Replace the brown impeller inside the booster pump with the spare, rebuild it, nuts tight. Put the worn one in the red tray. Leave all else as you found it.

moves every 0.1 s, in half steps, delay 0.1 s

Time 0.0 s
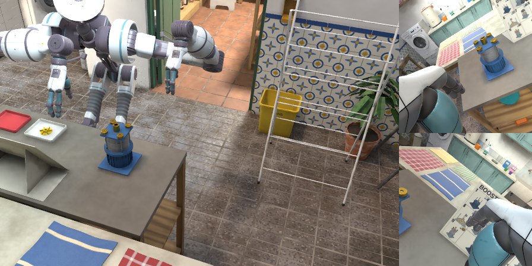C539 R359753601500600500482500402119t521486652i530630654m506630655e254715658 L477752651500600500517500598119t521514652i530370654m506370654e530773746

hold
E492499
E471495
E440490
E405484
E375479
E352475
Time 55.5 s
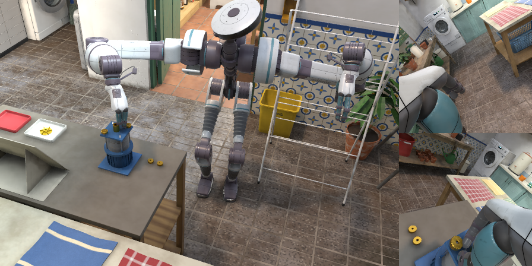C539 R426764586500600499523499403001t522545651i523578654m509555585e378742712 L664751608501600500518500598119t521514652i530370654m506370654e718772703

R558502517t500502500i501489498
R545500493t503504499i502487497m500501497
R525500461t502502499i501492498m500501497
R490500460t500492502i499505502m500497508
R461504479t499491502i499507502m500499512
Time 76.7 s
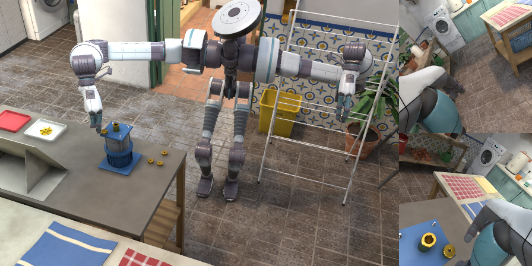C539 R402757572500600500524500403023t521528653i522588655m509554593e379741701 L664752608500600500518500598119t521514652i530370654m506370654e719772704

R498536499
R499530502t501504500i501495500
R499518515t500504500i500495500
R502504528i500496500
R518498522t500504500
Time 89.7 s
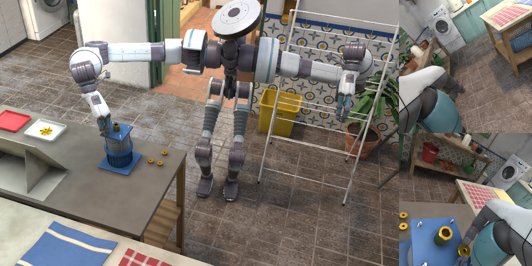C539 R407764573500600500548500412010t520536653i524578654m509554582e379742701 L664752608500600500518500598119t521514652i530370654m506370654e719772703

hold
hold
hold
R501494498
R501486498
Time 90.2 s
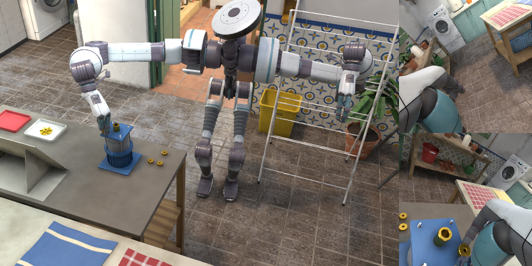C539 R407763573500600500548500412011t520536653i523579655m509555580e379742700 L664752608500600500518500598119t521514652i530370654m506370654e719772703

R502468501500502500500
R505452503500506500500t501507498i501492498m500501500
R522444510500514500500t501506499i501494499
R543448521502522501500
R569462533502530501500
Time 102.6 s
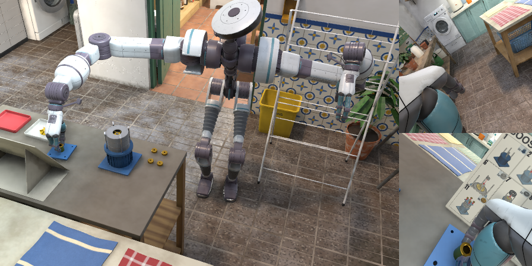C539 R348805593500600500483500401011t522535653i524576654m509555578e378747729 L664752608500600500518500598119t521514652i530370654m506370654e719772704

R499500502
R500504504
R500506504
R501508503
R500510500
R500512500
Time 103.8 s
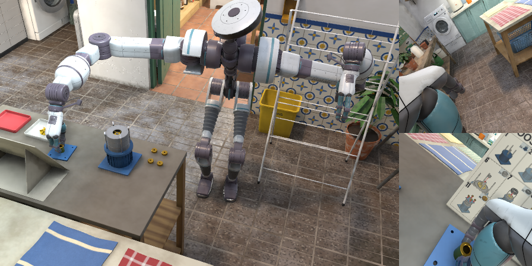C539 R348807593500600500483500401011t522535653i524577654m509555578e378747729 L664752608500600500518500598119t521514652i530370654m506370654e719772704

R500500500t502518495i502483494
Rt501513498i500493499m500500501
Rt500491503i498518504m500499505
Rt500470503i498535502m500499509
Rt497455499i498539500m499501508
Rt500460496i500529497m499500508
Ri500521495m500500507
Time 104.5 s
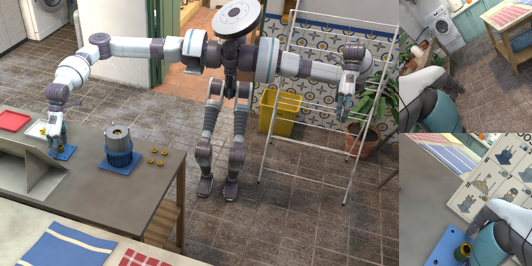C539 R348807593500600500483500401063t520502655i521614657m509555587e378747729 L664752608500600500518500598119t521514652i530370654m506370654e719772704

Rm500499505
Ri500510497
R500494500t500499500
R500474500
R503450499
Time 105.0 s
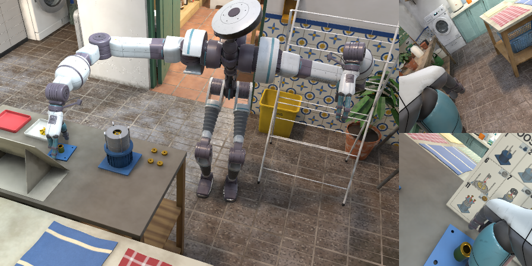C539 R348806593500600500483500401084t522486652i522627654m508554593e378747729 L664752608500600500518500598119t521514652i530370654m506370654e719772704

R512428497
R529416494502504501500
R552412489
R571416485500506500500
R584426482500506500500
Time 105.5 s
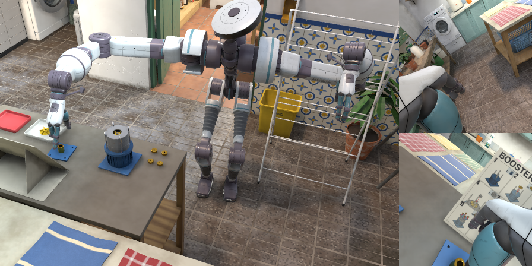C539 R355788592500600500481500402084t522486652i522627653m508554593e378746729 L664752608501600500518500598119t521514652i530370654m506370654e719772704

R591434481500506500500
R596440479500506500500
R599444478501506498500
R601448479503504499500
R603450478503504499500e497496454
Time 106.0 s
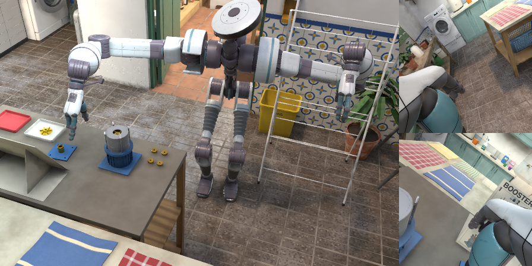C539 R379772587500600499475499403084t522486652i522627653m508554593e377745724 L664752608501600500518500598119t521514652i530370654m506370654e719772703

R605454479500506500500e500492449
R605456479500506500500e501492447
R603464478500506500500e502494444
R598470480501506498500
R586480481
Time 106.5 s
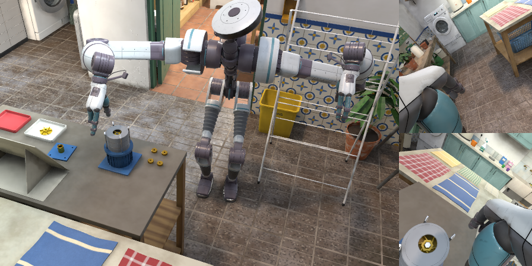C539 R405761582500600499470499405084t522486652i522627653m508554593e378744712 L664751608501600500518500598119t521514652i530370654m506370654e719772704

R569490486502504501500
R547506489500504500500
R528518493500504500500
R512528499
R502526501
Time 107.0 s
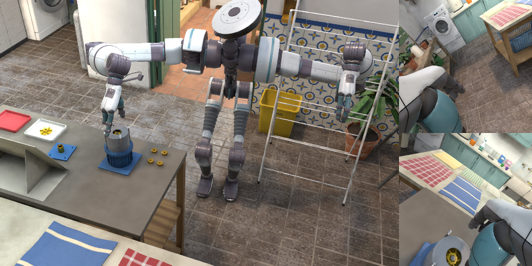C539 R418761579499600500467500406084t522486652i522627653m508554593e379744702 L664752608500600500518500598119t521514652i530370654m506370654e719771704

R500518500
hold
hold
hold
R499502502i500499500
R501518503t500503501i500497501
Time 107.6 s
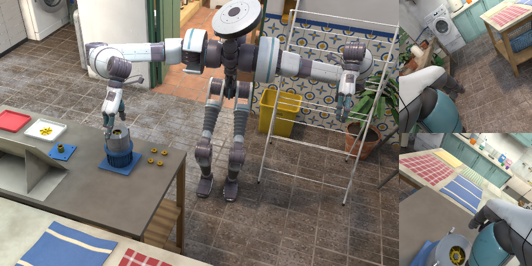C539 R418764579500600500467500406084t522486652i522627653m508554593e379745702 L664752608500600500518500598119t521514652i530370654m506370654e718771704

R501534503t500504501
R501538503
R499530502i500498501
R500516500t500502500i499500500
R500506500
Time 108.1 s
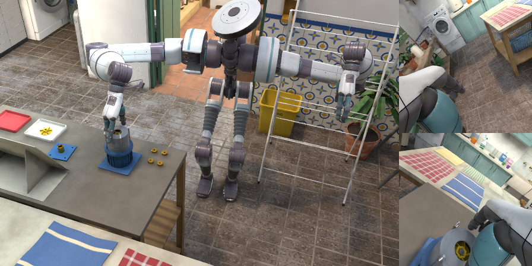C539 R418771579499600500467500406078t522490653i522624655m508554593e378746704 L664752608500600500518500598119t521514652i530370654m506370654e718771704

hold
hold
Rt499504500i500496500
Rt499506500i500495500
Ri500496500
Rt500505500i500496500
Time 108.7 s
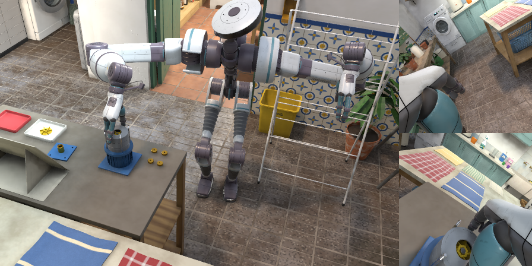C539 R418771579500600500467500406071t521496653i521620655m508554593e378746704 L664752608500600500518500598119t521514652i530370654m506370654e718771704

Rt500506500i500495500
Rt500506500
Rt500506500i500496500
Rt500501500i501500500
Rt501506501i501494501m500500499
Rt501511501i501489501m500500496
Rt501516501i501485501
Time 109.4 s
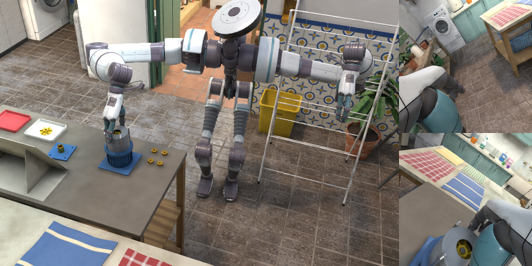C539 R418771579500600500467500406062t521502653i522615655m508554593e378746705 L664752608500600500518500598119t521514652i530370654m506370654e718771704

Rm500500496
Ri501486501m500500496
R500496500m500500496
R500482500m500500496
R501460498t501515500m500500496
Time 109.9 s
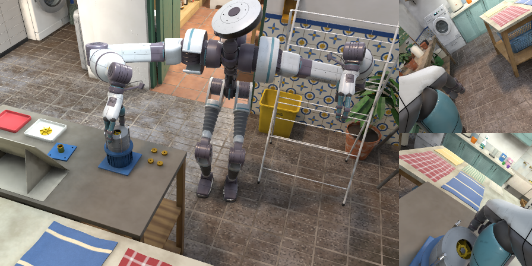C539 R418771579500600500467500406060t521504653i521613655m508554586e378746705 L664752608500600500518500598119t521514652i530370654m506370654e718771704

R500434500e502482481
R500412500m500500496e502472481
R493408510500498500500e502478486
R482418525500494500500e500484504
R462450546502492501500i501485501m500501498e494490541
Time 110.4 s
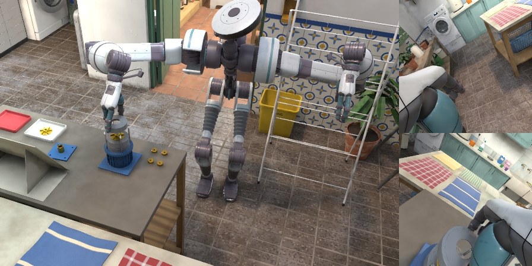C539 R418755580500600499467499406060t521504653i522614655m508554581e379742701 L664751608500600500518500598119t521514652i530370654m506370654e719771704

R447474565500490500500
R437506581501490498500
R436536584501490498500
R440560580500492500500
R447578570500492500500
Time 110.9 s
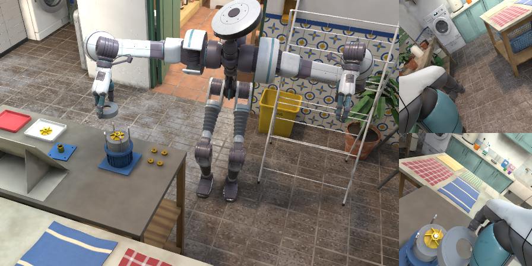C539 R406751596500600500475500403060t521504653i522613655m508555579e377742721 L664752608500600500518500598119t521514652i530370654m506370654e719772703

R456590561501492498500
R460600552501494498500
R467606542500494500500
R476612533500496500500
R482614525501496498500
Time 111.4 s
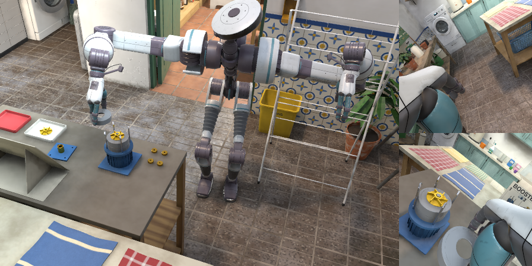C539 R394774611499600500481500402060t521504653i522613655m508555579e381742747 L664752608500600500518500598119t521514652i530370654m506370654e719772703

R487612518
R490604511498498499500e506500520
R497590507e503506508
R499568502
R500548500
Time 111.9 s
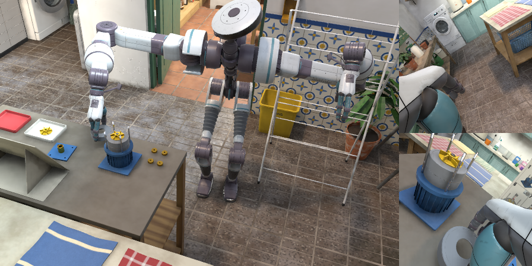C539 R391800615500600500483500401060t521504653i522613655m508555579e383741754 L664752608500600500518500598119t521514652i530370654m506370654e719772703

R500530500
hold
hold
hold
hold
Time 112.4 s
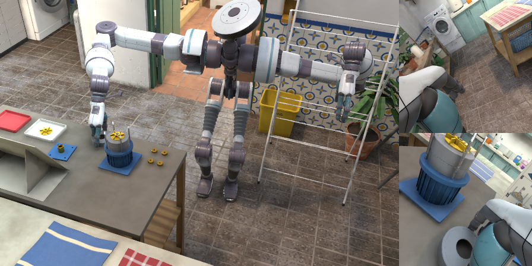C539 R391808615500600500483500401060t521504653i522613655m508555579e383741754 L664752608500600500518500598119t521514652i530370654m506370654e719772704

R500500500
R501502503
R501506503
R501510503
R499512502
R500512500
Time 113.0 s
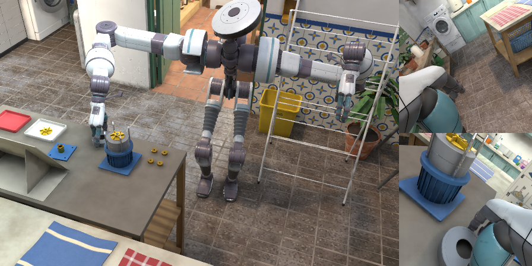C539 R391809615500600500483500401060t521504653i522613655m508555579e383741754 L664752608500600500518500598119t521514652i530370654m506370654e719772704

R500512500
R500500500
hold
R500500500
hold
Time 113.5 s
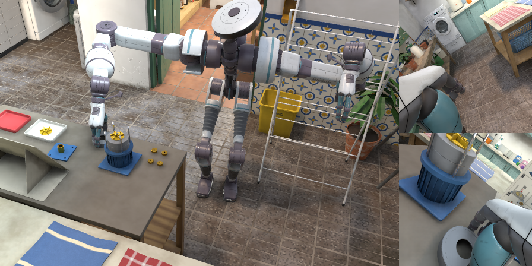C539 R391810615500600500483500401060t521504653i522613655m508555579e383741754 L664752608500600500518500598119t521514652i530370654m506370654e719772704

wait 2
Rt501509501i500491501
Rt500501500i500499500
Rt500499500i500501500
hold
Rt500499500i500501500
Rt500499500
Rt500496500i500504500
Rt500491500i500508500m500499506
Rt500489500i500510499m500500507
Rm500501509
